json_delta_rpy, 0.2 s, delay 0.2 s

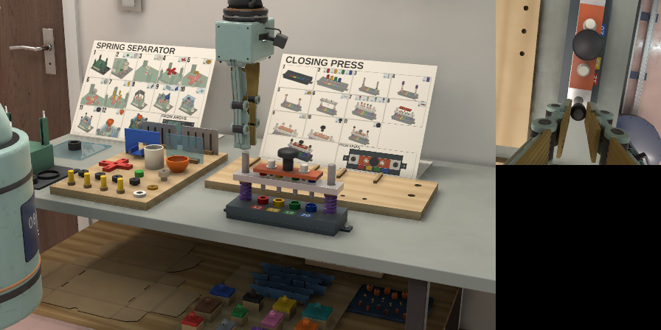R 573 83 174, 0 0 -100, -52 -85 0, 22. Base. Camera 387 -1381 579, 12 94 -30, 99 -13 0

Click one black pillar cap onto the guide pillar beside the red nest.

{"arm": {"position": {"x": 0.2, "y": 0.0, "z": -6.9}, "grip": 0.07}}
